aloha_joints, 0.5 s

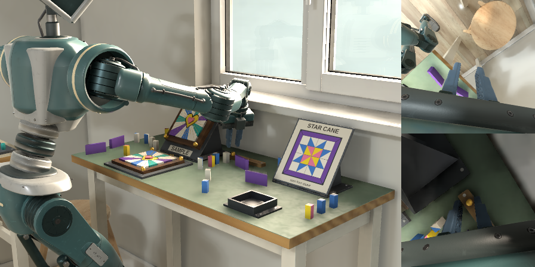R joints 71 29 -73 67 -99 76 147, 596 -152 55, 11 26 -96, 92 -39 0, 23. L joints 87 99 -84 130 -87 92 -21, 290 398 155, 0 -1 -100, 80 60 -1, 28. Torso joints 353. Base. Camera -763 -1481 572, 65 72 -25, 74 -68 -2
[1.523, 1.721, -1.470, 2.267, -1.523, 1.604, -0.375, 0.25, 1.233, 0.509, -1.269, 1.164, -1.736, 1.326, 2.559, 0.21, 0.353, 0.000, 0.000, 0.000]

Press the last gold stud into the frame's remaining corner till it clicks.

[1.523, 1.722, -1.470, 2.267, -1.523, 1.604, -0.375, 0.25, 1.193, 0.500, -1.280, 1.141, -1.752, 1.281, 2.540, 0.21, 0.353, 0.000, 0.000, 0.000]
